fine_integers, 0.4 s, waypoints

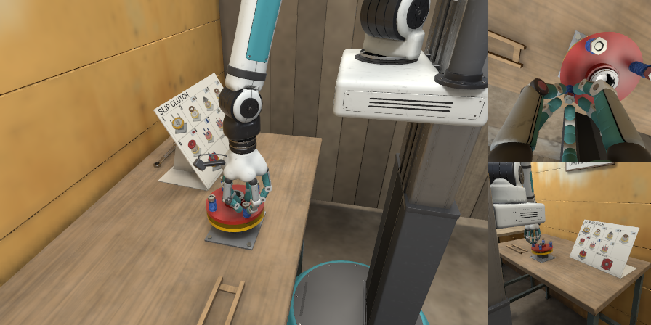R 340 303 125, -1 0 -100, -51 -86 0, 29, tips 0 -23 146, 22 -7 146, 13 18 146, -13 19 146, -22 -7 147. Base. Camera 146 864 591, 28 -81 -51, -95 -30 -4
34045,30324,12502,30300,-8221,-87,2902,0,-2280,14646,2162,-713,14645,1334,1780,14645,-1274,1853,14645,-2158,-659,14653,0,0,0

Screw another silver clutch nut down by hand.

34076,30362,12906,30837,-5814,-94,3022,0,-2337,14649,2172,-676,14691,1336,1889,14639,-1326,1905,14588,-2158,-691,14669,22,27,0
